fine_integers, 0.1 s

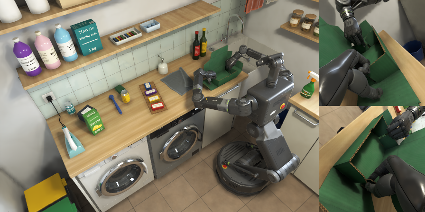R 547 -217 45, 28 -8 -96, 4 100 -8, 0, tips 15 36 124, 17 51 125, 6 45 63, -10 43 56, -22 41 51. L 527 -4 35, -2 -32 -95, 2 95 -32, 19, tips 15 -7 124, 21 -42 64, 5 -40 63, -10 -37 59, -22 -38 55. Base. Camera -590 1220 1401, 61 -35 -72, -56 -82 -8
54703,-21678,4492,397,28532,-1174,0,1526,3591,12412,1669,5117,12546,644,4541,6263,-1001,4308,5559,-2187,4129,5067,52653,-377,3496,-293,-30814,5124,1920,1495,-703,12444,2093,-4236,6366,497,-4009,6350,-1016,-3686,5895,-2216,-3782,5482,0,0,0

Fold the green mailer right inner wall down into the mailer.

54856,-21817,4229,398,28576,-1202,338,1524,3095,12411,1518,6077,12549,645,4493,6459,-1008,4222,5752,-2166,4129,5164,52658,-304,2719,-225,-30669,4964,1904,1503,-665,12370,2091,-4233,6392,497,-3923,6447,-1020,-3700,5984,-2177,-3786,5482,2,-1,-2
